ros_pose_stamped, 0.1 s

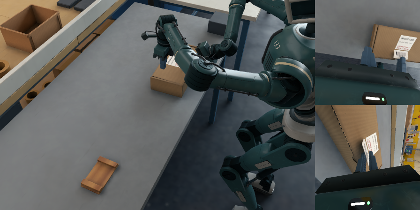R 484 12 99, 81 7 -58, 58 5 82, 10. L 528 198 184, 8 0 -100, 2 -100 0, 0. Base. Camera 41 1148 1046, 33 -61 -72, -88 -47 -1
right_pose: {position: {x: 0.4841, y: 0.0125, z: 0.0993}, orientation: {x: 0.601, y: 0.653, z: 0.338, w: 0.312}}
right_gripper: {position: 0.0100}
left_pose: {position: {x: 0.5281, y: 0.1984, z: 0.1838}, orientation: {x: -0.999, y: -0.010, z: -0.038, w: 0.001}}
left_gripper: {position: 0.0000}
base: {forward: 0.0000, left: 0.0000, turn_left: 0.000}

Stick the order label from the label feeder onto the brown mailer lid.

right_pose: {position: {x: 0.4664, y: 0.0114, z: 0.1126}, orientation: {x: 0.601, y: 0.653, z: 0.338, w: 0.312}}
left_pose: {position: {x: 0.5330, y: 0.1885, z: 0.1808}, orientation: {x: -0.999, y: -0.015, z: -0.033, w: 0.001}}
